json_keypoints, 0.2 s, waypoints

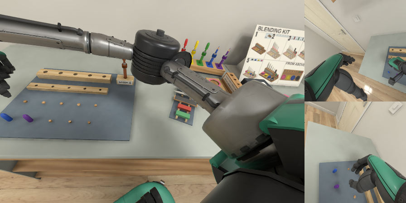R 580 160 930, -2 2 -100, 94 34 -1, 23, tips 15 28 124, 24 66 126, 6 66 125, -10 40 66, -21 39 59. L 484 288 1289, 0 0 -100, -95 -30 0, 96, tips 15 12 123, 21 -106 124, 4 -106 125, -13 -107 122, -28 -104 102. Base. Head -32 39. Camera 163 -46 1213, 51 -42 -76, -52 -84 11
{"right": {"points": [581.9, 157.7, 1050.1, 559.4, 153.0, 930.3, 600.0, 167.5, 929.9], "thumb": [15.2, 27.9, 124.1], "index": [24.2, 65.9, 125.6], "middle": [6.1, 66.2, 125.5], "ring": [-9.9, 39.8, 66.3], "little": [-21.4, 39.3, 59.2]}, "left": {"points": [484.3, 287.6, 1409.3, 429.1, 270.4, 1289.3, 539.8, 305.1, 1289.4], "thumb": [15.1, 12.0, 123.1], "index": [21.1, -105.7, 124.2], "middle": [4.0, -106.2, 125.3], "ring": [-12.5, -106.9, 121.5], "little": [-28.1, -104.4, 102.2]}, "base": [0.0, 0.0, 0.000], "head": [-0.566, 0.682]}

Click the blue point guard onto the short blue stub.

{"right": {"points": [583.4, 197.5, 1014.6, 561.7, 191.7, 894.7, 601.2, 209.9, 894.6], "thumb": [14.5, 27.7, 124.1], "middle": [6.0, 66.2, 125.5], "ring": [-9.9, 39.8, 66.5], "little": [-21.2, 39.3, 59.3]}, "left": {"points": [484.5, 287.3, 1409.5, 429.3, 270.0, 1289.4, 539.9, 304.8, 1289.5]}, "base": [0.0, -0.1, 0.000], "head": [-0.566, 0.681]}
